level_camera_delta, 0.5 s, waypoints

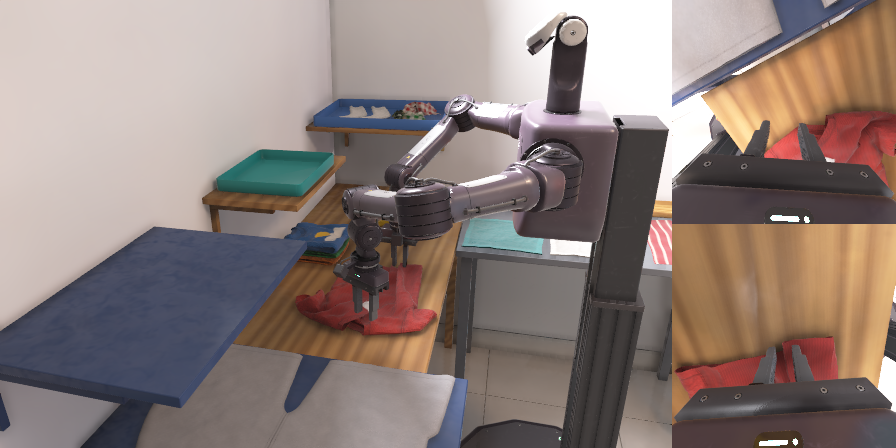R 176 820 1622, 0 100 0, 94 0 -34, 22. L 49 734 1193, 0 100 0, -68 0 73, 40. Base. Camera 1624, -1 39 92, 100 3 0

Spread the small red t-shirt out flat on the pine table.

R502483500499498500506 L505505510500488500496 B500500500
